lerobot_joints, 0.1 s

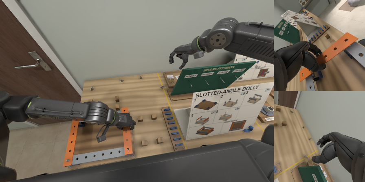R joints 124 73 -120 118 90 -51 15, 491 -262 310, 0 0 -100, 86 50 0, 40, tips 12 13 104, 20 66 106, 5 66 105, -8 34 55, -18 32 50. L joints 76 41 -110 135 53 -44 14, 281 18 117, 0 5 -100, -1 100 5, 30, tips 12 -18 104, 20 -61 106, 5 -61 106, -9 -36 47, -18 -35 43. Torso joints 784. Base. Head -9 54. Camera 125 -12 644, 57 -9 -81, -15 -99 0
{"right_j1.pos": 123.5, "right_j2.pos": 72.6, "right_j3.pos": -120.2, "right_j4.pos": 117.5, "right_j5.pos": 90.1, "right_j6.pos": -51.2, "right_j7.pos": 15.3, "right_grip.pos": 50, "right_thumb_x.pos": 12.3, "right_thumb_y.pos": 13.1, "right_thumb_z.pos": 104.5, "right_index_x.pos": 19.8, "right_index_y.pos": 65.6, "right_index_z.pos": 105.8, "right_middle_x.pos": 4.8, "right_middle_y.pos": 65.9, "right_middle_z.pos": 105.4, "right_ring_x.pos": -8.3, "right_ring_y.pos": 33.8, "right_ring_z.pos": 55.5, "right_little_x.pos": -18.0, "right_little_y.pos": 32.5, "right_little_z.pos": 49.9, "left_j1.pos": 76.0, "left_j2.pos": 40.6, "left_j3.pos": -110.1, "left_j4.pos": 135.0, "left_j5.pos": 53.1, "left_j6.pos": -44.4, "left_j7.pos": 14.2, "left_grip.pos": 38, "left_thumb_x.pos": 12.1, "left_thumb_y.pos": -18.0, "left_thumb_z.pos": 104.2, "left_index_x.pos": 20.0, "left_index_y.pos": -60.9, "left_index_z.pos": 105.6, "left_middle_x.pos": 5.0, "left_middle_y.pos": -61.1, "left_middle_z.pos": 105.6, "left_ring_x.pos": -8.9, "left_ring_y.pos": -36.1, "left_ring_z.pos": 47.0, "left_little_x.pos": -18.3, "left_little_y.pos": -35.0, "left_little_z.pos": 43.2, "t1.pos": 784.0, "forward.pos": 0.0, "left.pos": 0.0, "turn_left.pos": 0.0, "pan.pos": -8.6, "tilt.pos": 54.4}

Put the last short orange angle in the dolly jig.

{"right_j1.pos": 123.5, "right_j2.pos": 72.6, "right_j3.pos": -120.2, "right_j4.pos": 117.5, "right_j5.pos": 90.1, "right_j6.pos": -51.2, "right_j7.pos": 15.3, "right_grip.pos": 50, "right_thumb_x.pos": 12.2, "right_thumb_y.pos": 13.1, "right_thumb_z.pos": 104.5, "right_index_x.pos": 19.8, "right_index_y.pos": 65.7, "right_index_z.pos": 105.8, "right_middle_x.pos": 4.8, "right_middle_y.pos": 65.9, "right_middle_z.pos": 105.3, "right_ring_x.pos": -8.3, "right_ring_y.pos": 33.8, "right_ring_z.pos": 55.5, "right_little_x.pos": -17.3, "right_little_y.pos": 32.7, "right_little_z.pos": 50.4, "left_j1.pos": 75.6, "left_j2.pos": 40.9, "left_j3.pos": -110.8, "left_j4.pos": 134.5, "left_j5.pos": 53.0, "left_j6.pos": -43.6, "left_j7.pos": 13.0, "left_grip.pos": 19, "left_thumb_x.pos": 14.3, "left_thumb_y.pos": -43.7, "left_thumb_z.pos": 95.6, "left_index_x.pos": 18.4, "left_index_y.pos": -45.9, "left_index_z.pos": 101.7, "left_middle_x.pos": 4.6, "left_middle_y.pos": -48.3, "left_middle_z.pos": 101.2, "left_ring_x.pos": -9.1, "left_ring_y.pos": -36.4, "left_ring_z.pos": 46.6, "left_little_x.pos": -18.0, "left_little_y.pos": -34.9, "left_little_z.pos": 43.3, "t1.pos": 784.1, "forward.pos": -0.1, "left.pos": 0.1, "turn_left.pos": 0.0, "pan.pos": -8.6, "tilt.pos": 54.4}
